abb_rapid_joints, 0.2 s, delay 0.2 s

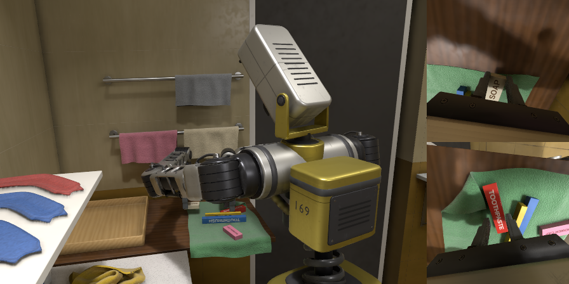R joints 79 14 -92 78 81 -84 -28, 478 -22 39, 0 0 -100, -100 -5 0, 34. L joints 73 18 -73 58 70 -91 -75, 568 132 49, 1 0 -100, 92 -38 1, 34. Torso joints 412. Base. Camera -528 501 571, 89 -41 -23, -42 -91 -3
T_ROB_R: MoveAbsJ [79.5,13.7,-91.7,78.0,80.8,-83.7,-28.1], vmax, fine, tool0;
T_ROB_R: g_MoveTo 34.0;
T_ROB_L: MoveAbsJ [73.1,17.7,-72.7,58.4,70.0,-91.2,-74.7], vmax, fine, tool0;
T_ROB_L: g_MoveTo 33.8;
Set_torso [411.9];
Set_base [0.0,0.0,0.0];

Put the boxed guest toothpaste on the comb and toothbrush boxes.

T_ROB_R: MoveAbsJ [79.2,14.0,-91.8,78.5,80.6,-83.5,-27.8], vmax, fine, tool0;
T_ROB_L: MoveAbsJ [73.1,17.8,-72.6,58.4,70.1,-91.3,-74.7], vmax, fine, tool0;
T_ROB_L: g_MoveTo 29.3;
Set_base [0.1,0.0,0.0];
